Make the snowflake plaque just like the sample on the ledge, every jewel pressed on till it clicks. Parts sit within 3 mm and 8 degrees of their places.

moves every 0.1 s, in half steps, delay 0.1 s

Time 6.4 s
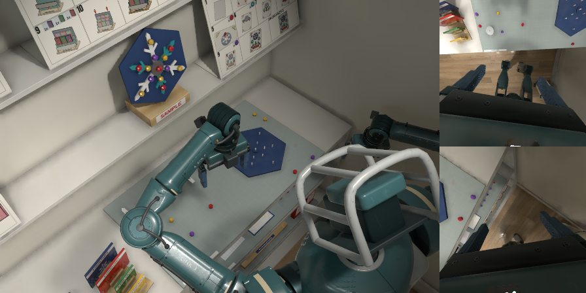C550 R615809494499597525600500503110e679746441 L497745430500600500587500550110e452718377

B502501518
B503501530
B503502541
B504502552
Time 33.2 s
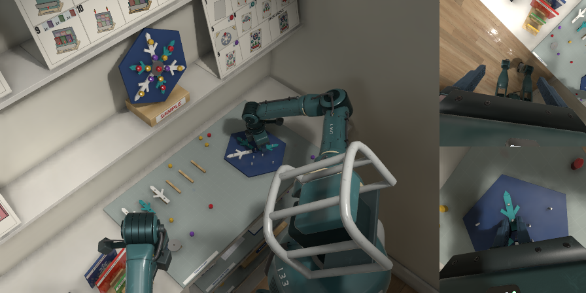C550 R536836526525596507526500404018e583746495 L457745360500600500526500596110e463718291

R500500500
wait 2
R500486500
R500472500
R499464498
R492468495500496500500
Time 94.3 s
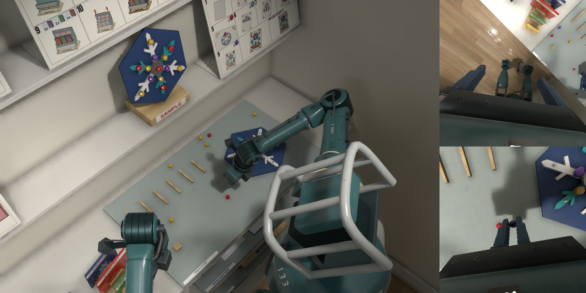C550 R508828485481596518569500572015e583746495 L457745360500600500526500596110e463718291

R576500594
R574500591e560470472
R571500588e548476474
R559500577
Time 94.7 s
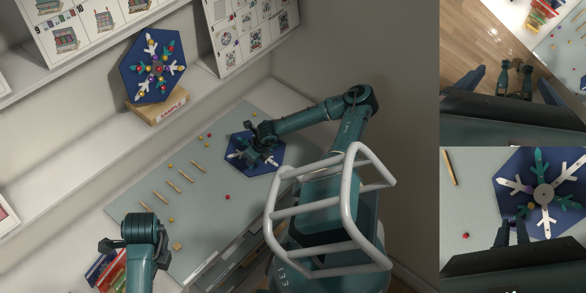C550 R524827505481596518569501572015e598737489 L457745360500600500526500596110e463718291

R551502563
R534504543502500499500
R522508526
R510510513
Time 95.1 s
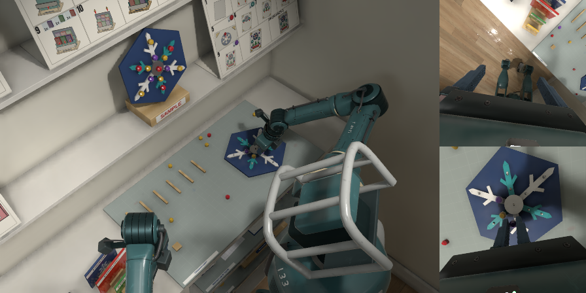C550 R533828516481596518569500572015e603733486 L457745360500600500526500596110e463718291

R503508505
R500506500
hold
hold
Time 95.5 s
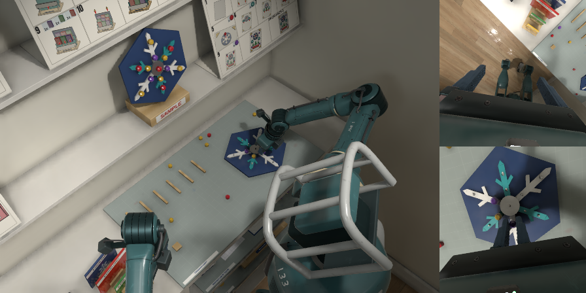C550 R534830518481596518569500572015e603733486 L457745360500600500526500596110e463718291

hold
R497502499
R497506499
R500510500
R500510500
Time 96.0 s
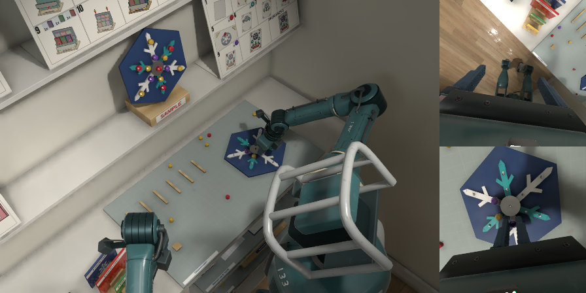C550 R534830518481596518569500572015e602734487 L457745360500600500526500596110e463718291

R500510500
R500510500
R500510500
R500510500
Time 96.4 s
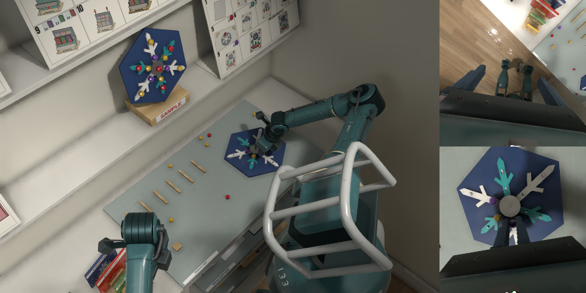C550 R534833518481596518569500572015e601734487 L457745360500600500526500596110e463718291

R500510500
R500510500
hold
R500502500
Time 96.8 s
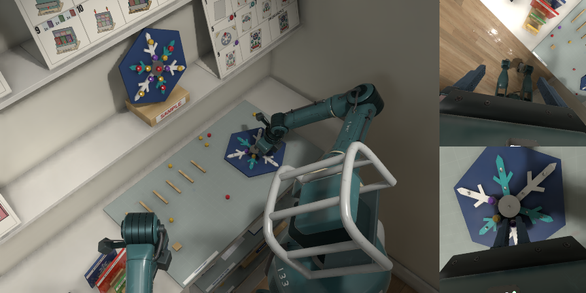C550 R534834518481596519569500572015e600735488 L457745360500600500526500596110e463718291

R500500500
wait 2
R499500498500500500514
R499500498500500500506
hold
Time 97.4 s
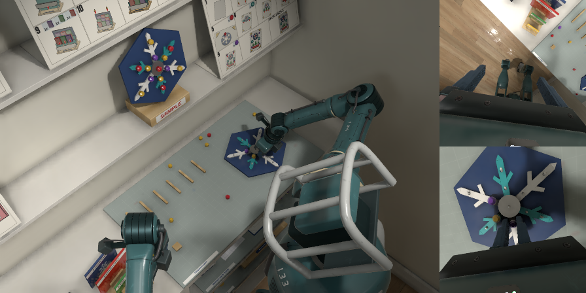C550 R534834518481596518569500572016e600735488 L457745360500600500526500596110e463718291

hold
hold
hold
R501488502
R501476502
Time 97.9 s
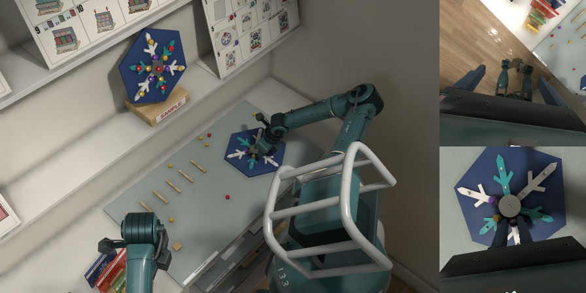C550 R534834518481596518569500572021e600735488 L457745360500600500526500596110e463718291

R498470501
R491472501
R470480508501500502500
R442492516502500503511
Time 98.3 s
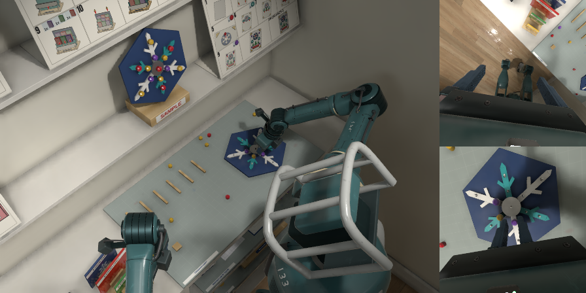C550 R533828518481596519569500572021e602733486 L457745360500600500526500596110e463718291

R413498526503500505500
R395500531505500504500
R387498532505500504500
R387498532506500506500
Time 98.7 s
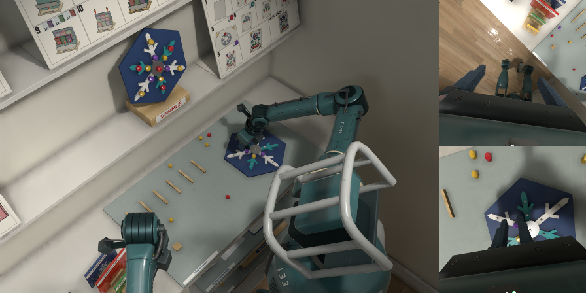C550 R517828523478595520569500572021e592740492 L457745360500600500526500596110e463718291

R387500532506500506500
R391502532506502506500
R407506527505502504500e421532507
R429514521505500504500e432522503
